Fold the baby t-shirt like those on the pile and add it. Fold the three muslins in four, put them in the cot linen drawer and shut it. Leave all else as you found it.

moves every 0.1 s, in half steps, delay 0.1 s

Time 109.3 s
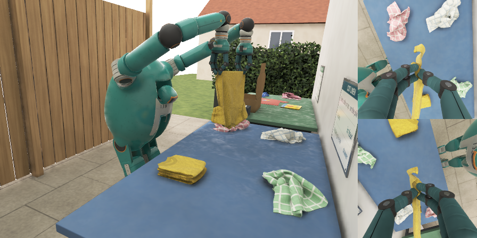C515 R547518546500600500429500570000t500493645i512506646m488505647e489482504 L585518584500600500571500430000t500508646i512495647m488496647e556482649

hold
E501493
E506471
E513441
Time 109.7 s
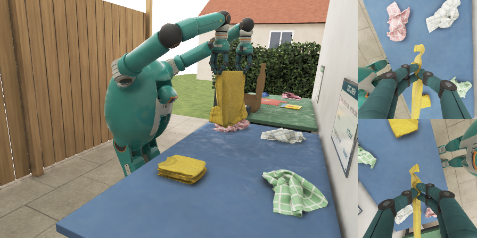C515 R547518546500600500429500570000t500493645i512506646m488505647e489482504 L585518584500600500571500430000t500508646i512495647m488496647e556482649

E519417
E520411
E516428
hold
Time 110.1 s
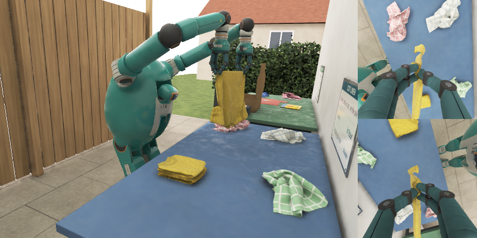C515 R547518546500600500429500570000t500493645i512506646m488505647e489482504 L585518584500600500571500430000t500508646i512495647m488496647e556482649

hold
hold
hold
hold
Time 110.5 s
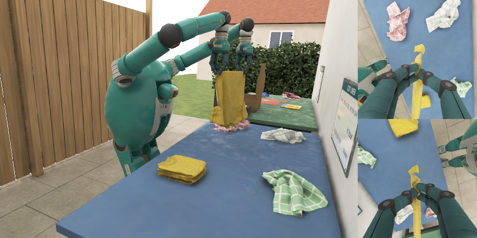C515 R547518546500600500429500570000t500493645i512506646m488505647e489482504 L585518584500600500571500430000t500508646i512495647m488496647e556482649

hold
hold
hold
hold
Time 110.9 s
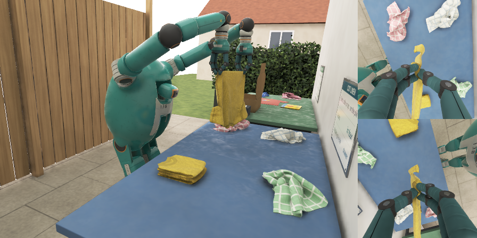C515 R547518546500600500429500570000t500493645i512506646m488505647e489482504 L585518584500600500571500430000t500508646i512495647m488496647e556482649

hold
hold
hold
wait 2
R488500507500510500500 L501500487500512500500
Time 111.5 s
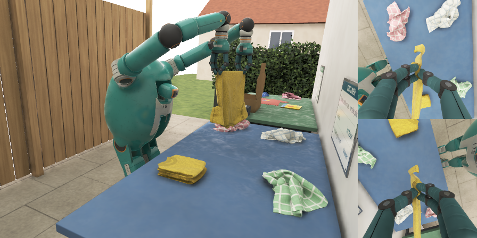C515 R547518546500600500429500570000t500493645i512506646m488505647e489482504 L585518584500600500571500430000t500508646i512495647m488496647e556482649

R475502514500522500500 L503500475500522500500
R472502515500526500500 L504502471500526500500
R473502519500526500500e485486495 L502504471500526500500
R476504520500526500500e487484499 L503504473500526500500
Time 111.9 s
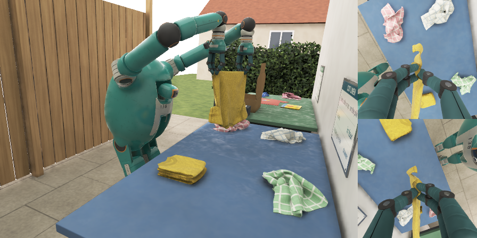C515 R542518548500600500441500580000t500493645i512506646m488505647e487480502 L585518579500600500559500420000t500508646i512495647m488496647e556483643

R476504520501526502500 L503504473502526499500
R478504521501526502500 L501502474502526499500
R480506520500526500500 L499506475500526500500
R482506520502526499500 L500506477500526500500
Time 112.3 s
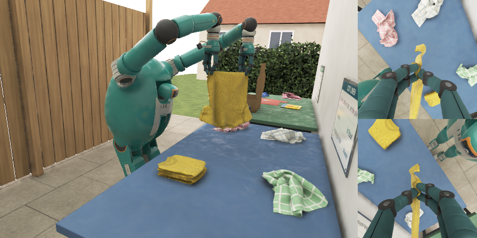C515 R537519553500600500458500591000t500493645i512506646m488505647e485478502 L586519573500600501542501409000t500508646i512495647m488496647e556484636

R483506522502526499500 L500506477500524500500
R484506521500526500500 L498506477500524500500
R485506523500524500500 L497506480500526500500
R487508522501524502500 L497506482500526500500m500518490
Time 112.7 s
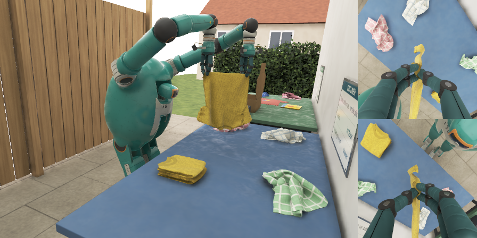C515 R534520557500600500474500597000t500493645i512506646m488505647e484476503 L585520568500600500527500404000t500508646i512495647m488496647e555485632

R487508522501526502500 L497508482500526500500
R490508523500526500500e496484512 L495508482500526500500
R490508523500526500500 L494508485500526500500
R492508524500526500500 L492508486500526500500
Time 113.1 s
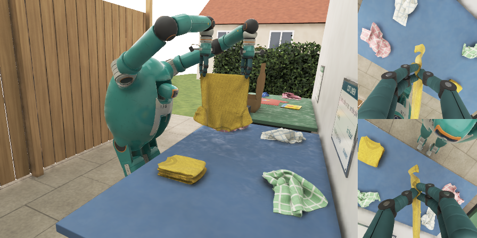C515 R531522563500600500496500600000t500493645i512506646m488505647e484473505 L584522564500600500504500400000t500508646i512495647m488496647e555486628

R494510524500526500500 L492510484500526500500
R495510527502526499500 L492512484500524500500
R495512532502526499500 L491514486502524499500
R498514535500524500500 L491514486502526499500
